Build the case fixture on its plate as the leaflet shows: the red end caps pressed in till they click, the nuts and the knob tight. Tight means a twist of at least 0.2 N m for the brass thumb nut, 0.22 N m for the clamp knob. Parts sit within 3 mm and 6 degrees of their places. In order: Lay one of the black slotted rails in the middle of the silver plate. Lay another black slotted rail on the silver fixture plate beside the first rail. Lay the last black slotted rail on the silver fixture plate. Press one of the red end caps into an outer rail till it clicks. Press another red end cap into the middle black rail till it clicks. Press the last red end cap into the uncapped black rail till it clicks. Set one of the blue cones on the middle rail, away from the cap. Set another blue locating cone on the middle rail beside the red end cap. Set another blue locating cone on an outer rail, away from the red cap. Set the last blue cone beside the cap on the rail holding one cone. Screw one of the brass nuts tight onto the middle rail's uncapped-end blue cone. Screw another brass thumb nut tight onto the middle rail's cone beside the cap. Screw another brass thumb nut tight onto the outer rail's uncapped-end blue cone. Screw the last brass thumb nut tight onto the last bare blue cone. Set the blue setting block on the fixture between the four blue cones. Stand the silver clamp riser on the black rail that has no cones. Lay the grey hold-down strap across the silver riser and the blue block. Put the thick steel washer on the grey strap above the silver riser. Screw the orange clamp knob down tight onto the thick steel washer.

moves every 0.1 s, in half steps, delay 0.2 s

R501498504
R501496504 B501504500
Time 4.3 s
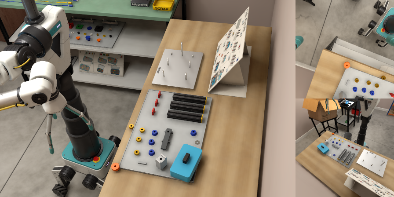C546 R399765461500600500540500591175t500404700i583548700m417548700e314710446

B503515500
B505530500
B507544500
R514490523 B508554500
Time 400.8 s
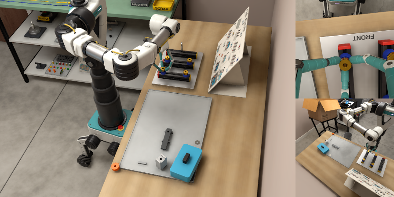C546 R492826608500600500578500562019t500485699i514509699m486509699e457745527

hold
hold
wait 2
R499498504500544500500t500510497i484492494m515492494
R499498504500588500500
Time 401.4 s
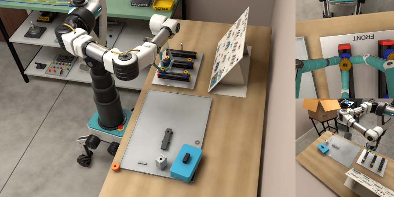C546 R492826608500600500578500562019t500485699i514509699m487509699e457745527

R499498504500620500500
R499498504500628500500
R501498504500632500500
R501498504500632500500t500512496i482492493m517490493e497496497
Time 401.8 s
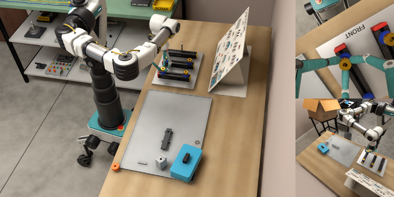C546 R492826608500600500599500516019t500485699i514509699m487509699e457745528

R501500504500632500500t500514495i480491492m519489492
R501498504500630500500t500516494i478490491m521488491
R501500502500630500500
R501498502500630500500
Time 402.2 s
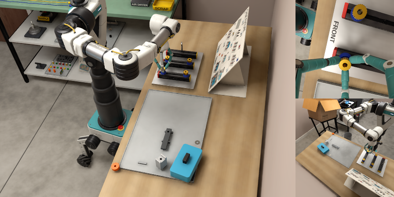C546 R492826609500600500580500440019t500485699i514508699m487509699e457745528

R501498502500632500500t500515495m521488492e496496495
R499498503500632500500
R499498503500632500500
R499498503498630501500
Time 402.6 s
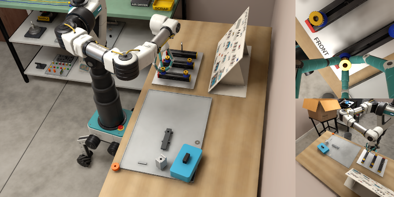C546 R492826609500600501513501401019t500485698i514509699m487509699e457745528

R499498503498630501500
R499500503500630500500
R498500501499630498500e497498497
R498498501499630498500
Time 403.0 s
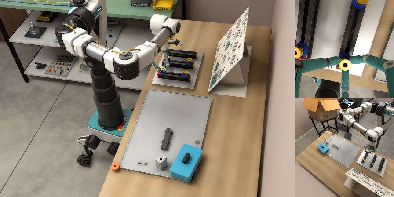C546 R492826609500600500438500421019t500485698i514509699m487509699e457745528

R499498503500630500500
R499498503500632500500e497494497
R499498503500632500500
R497498503500632500500
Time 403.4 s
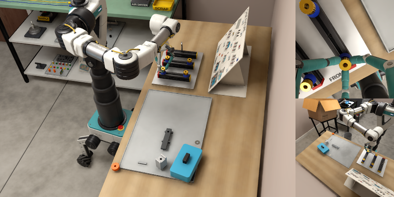C546 R492826609500600500401500489019t500485698i514509699m487509699e457744528

R497500503500630500500
R497500503500630500500
R497498503500630500500e500500500
R499498504500632500500
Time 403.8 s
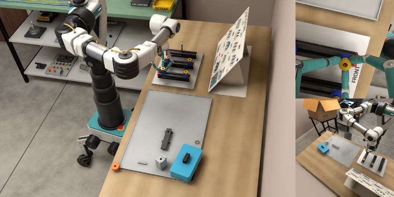C546 R492826608500600500423500564019t500485698i514508699m487509699e457744528

R499498504500632500500
R499498504500624500500
R499498504500586500500m520487491e497496497
R499500504500544500500
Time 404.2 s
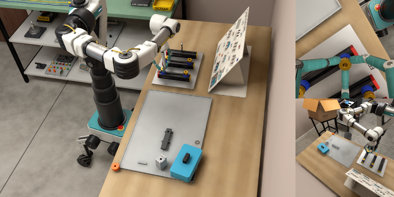C546 R492826608500600500492500600019t500485698i514508699m487509699e457743528

hold
hold
R499498504
Rt500512496i483493494m516491494
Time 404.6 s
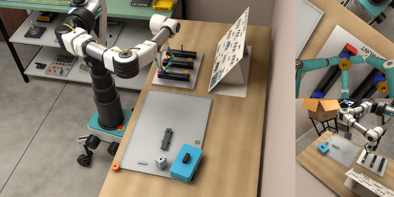C546 R492826608500600500520500598019t500485698i514508699m487508699e457743528

R499498504500496500500t500504499i494497498m505497498
R499498504500486500500t500499500i501500500m499500500
R499500504500446500500t500499500i501501500m499501500
R499500503500402500500t500499500i501501500m499501500
R499500503500372500500t500499500i502501500m499502500
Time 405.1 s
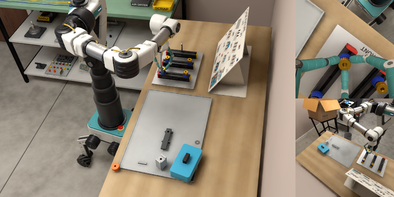C546 R492826609500600500515500599022t500483699i515509699m485508699e457743528

R499498503500360500500t500498500i503501500m498502500
R499498503500358500500m498501500e497500497
R499498503500358500500i501501500
R499498503499358498500m498500500
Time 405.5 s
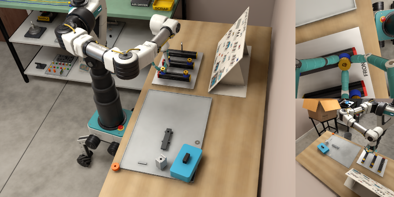C546 R492826609500600500443500582027t500480699i517510699m483511699e457744528

R499498503500356500500t500499500i501500500
R499498503500356500500i501500500
R499498503500356500500t500499500e497500497
R499498503499358498500t500499500
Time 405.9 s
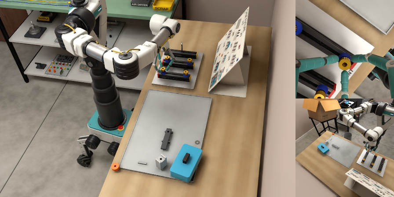C546 R492826609500600500400500509030t500479699i518511699m481511699e457744528

R499498503499358498500
R499498503499358498500
R499498503500356500500
R499498503498356501500
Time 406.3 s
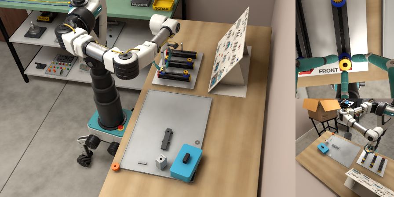C546 R492826609500600500429500430031t500478699i519511699m481511699e457744528

R499498503498356501500e500498500
R499498503500358500500
R501498502500358500500
R499498503500358500500
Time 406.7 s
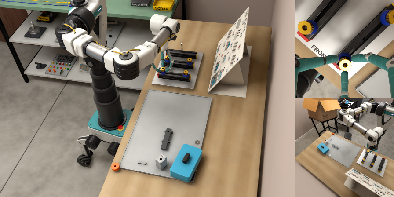C546 R492826609500600500508500400031t500478699i519511699m481511699e457745528

R499498503500356500500
R499498503500356500500e497500499
R499498503500358500500
R499498503500358500500
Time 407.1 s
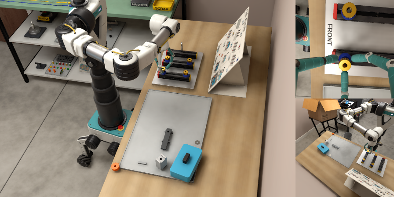C546 R492826609500600500581500442031t500478699i519511699m481511699e457745528

R499500503498358501500
R501500502498356501500
R499498503500364500500e497498497
R499498503500406500500
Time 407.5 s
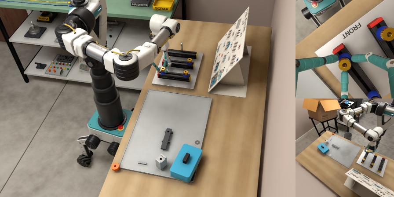C546 R492826609500600500597500525031t500478699i519511699m481511699e457745528

R499498503500452500500
hold
hold
hold
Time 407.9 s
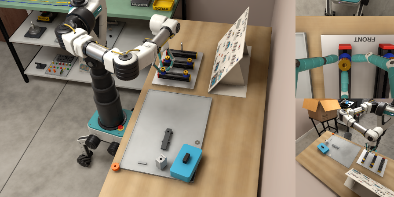C546 R492826609500600500571500570031t500478699i519511699m481511699e457745528

R499498503500504500500t500502500i498499500m502499500
R499498503500506500500t500507500i496498500m504498500
R499498503500508500500t500509500m504498500
R499498503500516500500t500504500i496498500m504498500
R499498503499550498500t500498500i496498500m504497500
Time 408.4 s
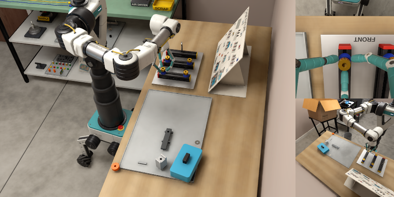C546 R492826609500600500572500569027t500481699i517510699m483510699e457745528

R499498504499590498500t500501500i500499500m501499500
R499498504500618500500t500509498i492496497m507495497
R499498503500628500500t500516495i485493494m514491494
R499498503500632500500t500519493i479490492m520486491e496498495
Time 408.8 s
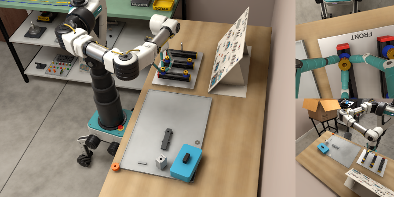C546 R492826609501600500588500548023t500481700i515508700m485509700e457745528

R499498503500632500500i480490492
R499498503500632500500t500515495i482491493m517486492
R501498502500632500500t500516495i481490493m518486492
R501498502500632500500i481489492e496496495
